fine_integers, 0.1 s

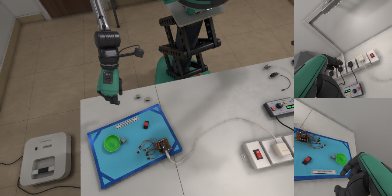R 371 -565 159, 0 1 -100, 87 -50 0, 14, tips 16 26 124, 16 66 125, 6 44 74, -10 40 66, -21 39 59. L 564 -20 343, 0 0 -100, -100 0 0, 96, tips 15 12 123, 21 -106 124, 4 -106 125, -13 -107 122, -28 -104 102. Base. Camera 665 -532 687, -42 12 -90, 37 93 -5
37066,-56529,15910,-27152,-15676,-70,1387,1552,2568,12408,1585,6561,12478,603,4350,7374,-985,4022,6594,-2127,3950,5924,56359,-1969,34256,-22213,22214,-6,9600,1507,1198,12309,2110,-10565,12424,396,-10619,12530,-1255,-10691,12154,-2814,-10438,10222,0,0,0

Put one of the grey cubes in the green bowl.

37531,-59246,13467,-27980,-14411,-33,1593,1452,2568,12408,1507,6835,12519,627,4355,7447,-962,4022,6641,-2110,3978,5939,56349,-1992,34247,-22215,22215,3,9600,1505,1197,12309,2112,-10565,12424,395,-10619,12530,-1256,-10691,12154,-2815,-10438,10222,2,2,0
